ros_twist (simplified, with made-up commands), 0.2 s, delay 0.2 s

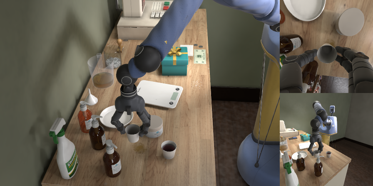R 666 -961 106, 0 0 -100, 0 100 0, 50, tips 0 -37 177, 15 36 178, -15 35 178. Camera 1554 -843 973, -79 -7 -61, -5 100 -5

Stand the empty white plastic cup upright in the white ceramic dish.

twist: {linear: {x: -0.207, y: -0.077, z: 0.005}, angular: {x: 0.00, y: 0.00, z: 0.00}}
gripper: {position: 0.035}
thumb: {thumb_x: 0.000, thumb_y: 0.000, thumb_z: 0.000}
index: {index_x: 0.000, index_y: 0.000, index_z: 0.000}
middle: {middle_x: 0.000, middle_y: 0.000, middle_z: 0.000}
